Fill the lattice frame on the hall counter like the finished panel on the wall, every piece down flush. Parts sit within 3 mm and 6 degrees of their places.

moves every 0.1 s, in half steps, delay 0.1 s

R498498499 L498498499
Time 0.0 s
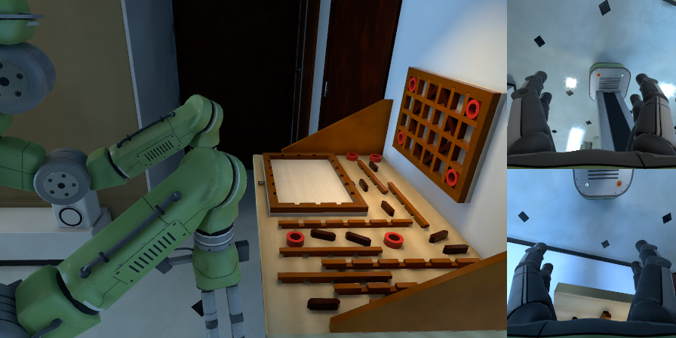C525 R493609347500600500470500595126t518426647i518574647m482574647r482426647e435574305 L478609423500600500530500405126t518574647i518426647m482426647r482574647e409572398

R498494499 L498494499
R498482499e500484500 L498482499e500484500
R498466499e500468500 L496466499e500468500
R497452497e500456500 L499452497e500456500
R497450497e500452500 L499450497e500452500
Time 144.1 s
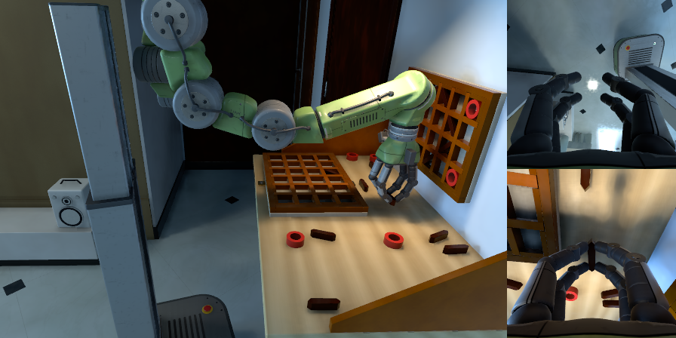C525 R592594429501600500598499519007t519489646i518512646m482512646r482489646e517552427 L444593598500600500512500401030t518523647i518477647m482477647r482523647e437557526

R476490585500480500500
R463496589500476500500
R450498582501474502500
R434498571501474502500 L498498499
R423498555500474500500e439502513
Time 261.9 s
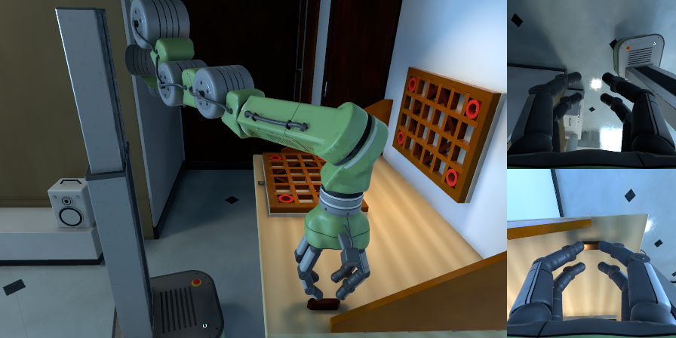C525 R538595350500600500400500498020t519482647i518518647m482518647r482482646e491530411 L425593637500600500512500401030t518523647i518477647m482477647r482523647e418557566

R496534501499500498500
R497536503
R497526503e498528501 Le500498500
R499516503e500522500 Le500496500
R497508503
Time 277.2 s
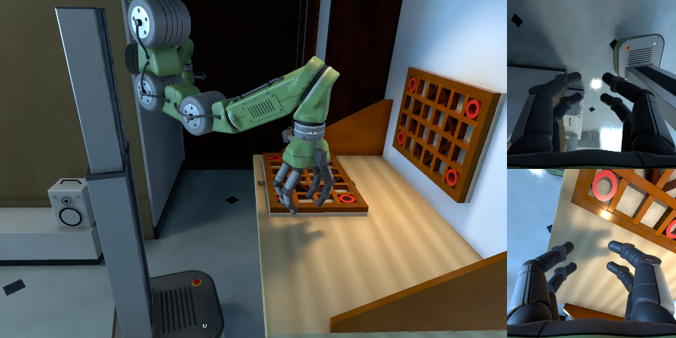C525 R534587403499600501589500546050t519467647i518533647m482533647r482467647e476550445 L425593637500600500512500401030t518523647i518477647m482477647r482523647e418556565

hold
R501500525500494500500t500504500i500496500m500497500r500503500
R506502553500486500500t500509500i500491500m500491500r500508500e486494529 Le500502500
R508504575500480500500t500513500i500487500m500488500r500512500
R511506589499478498500t500503499i500497499m500498499r500502499
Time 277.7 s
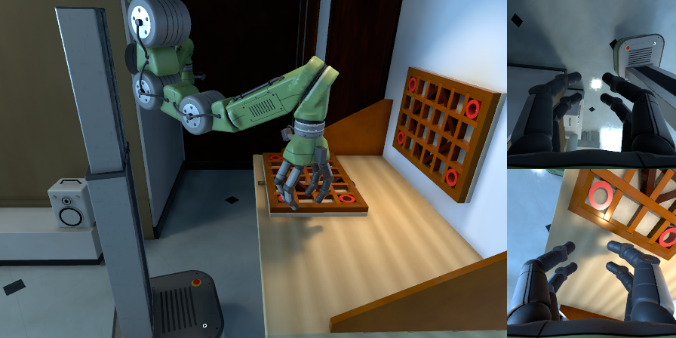C525 R534587408499600500586500551043t519470647i518530647m482530647r482470647e474550448 L425593637500600500512500401030t518523647i518477647m482477647r482523647e418556565

R511510595500476500500t500506498i500492498m500492498r500508498
R510510593500476500500t500503500i500497500m500497500r500502500
R511512591502476499500i500496500r500503500
R513512588502476499500m500498501r500503501
R509506577502478499500t500503499i500495499m500495499r500505499
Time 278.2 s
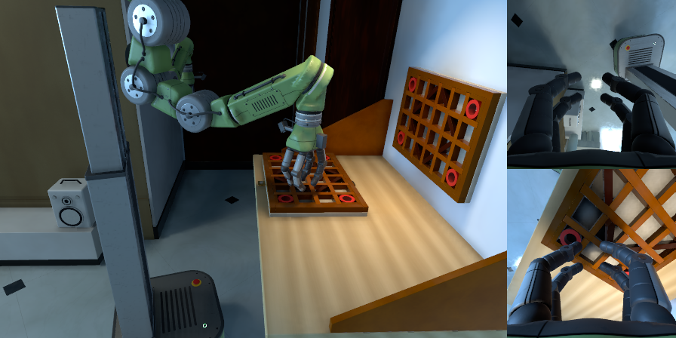C525 R538589433500600499573501569024t519480647i518520646m482521646r482478646e470553458 L425593637500600500512500401030t518523647i518477647m482477647r482523647e418556565

R506502561503484501500t500501500i500499500m500499500r500502501
R499496532506492505500i500501500
R495490504509500510500r500499501
R490488488512504513500t500499500
R488490487515506514500
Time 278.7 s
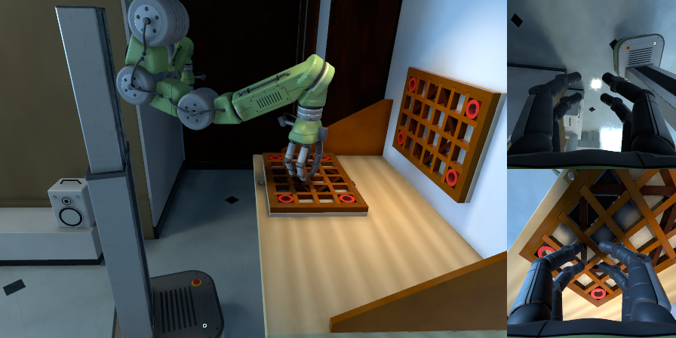C525 R539590446496600502564501576022t519481647i518519646m482519646r482480647e470551461 L425593638500600500512500401030t518523647i518477647m482477647r482523647e418556565

R490494488512504513500
R494498494509502508500
R497502497503502503500
R497506499
hold
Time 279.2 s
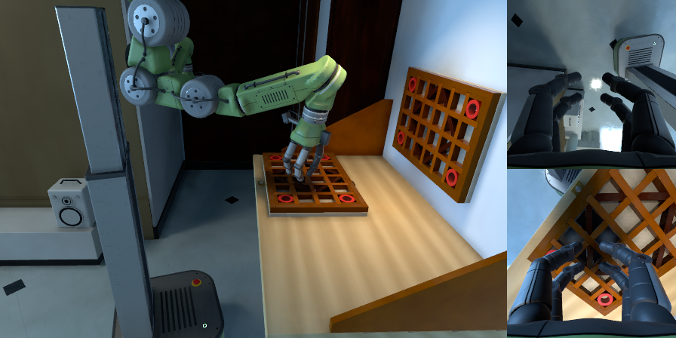C525 R537589444487598512567500574023t519480647i518520646m482519646r482480647e473543458 L425593637500600500512500401030t518523647i518477647m482477647r482523647e418556565

hold
hold
R496512499500504500500t500503500i500498500m500498500r500502500
R496524499500506500500t500503499i500496499m500496499r500505499
R498526501t500506498i500491497m500491497r500510497
